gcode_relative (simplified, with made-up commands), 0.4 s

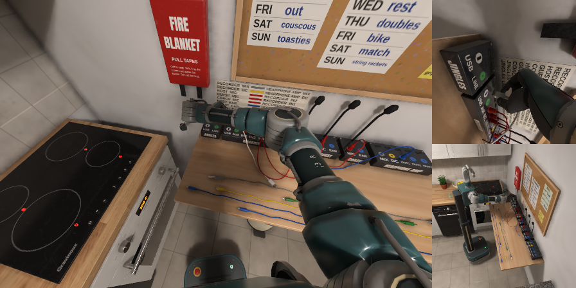R 664 -123 1020, -10 -75 -66, 99 -10 -3, 3, tips 15 34 124, 16 60 125, 7 45 63, -10 43 56, -22 42 51. Base. Head -7 52. Camera 130 -11 1536, 61 -7 -79, -12 -99 0

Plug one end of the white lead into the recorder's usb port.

G91 G1 X-1.9 Y-8.1 Z-18.5 A-1.3 B-1.0 C2.0 S0.0
M100 (thumb) 0.9 16.2 -9.2
M100 (index) 3.5 -15.1 -8.8
M100 (middle) 0.0 0.0 1.1
M100 (ring) 0.2 -0.3 -0.1
M100 (little) 0.7 -1.0 1.1
